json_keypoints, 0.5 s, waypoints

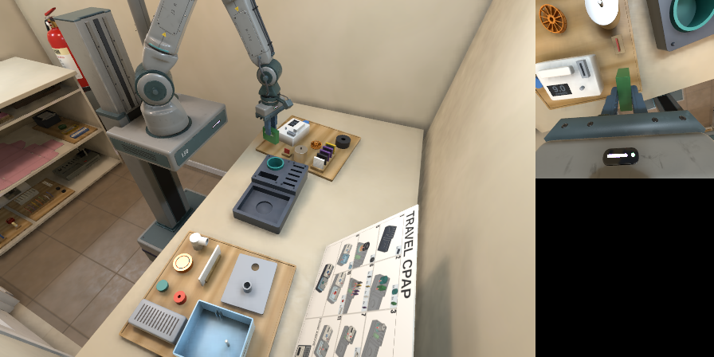R 386 185 99, 0 1 -100, -29 -96 -1, 22. Base. Camera 749 -572 679, -32 63 -71, 90 43 -2
{"arm": {"points": [386.3, 183.9, 219.4, 392.3, 205.4, 99.7, 380.3, 165.2, 99.2]}, "base": [0.0, 0.0, 0.000]}

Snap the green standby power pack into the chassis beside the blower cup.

{"arm": {"points": [453.1, 25.2, 266.6, 454.0, 45.5, 146.9, 452.6, 7.7, 146.4]}}
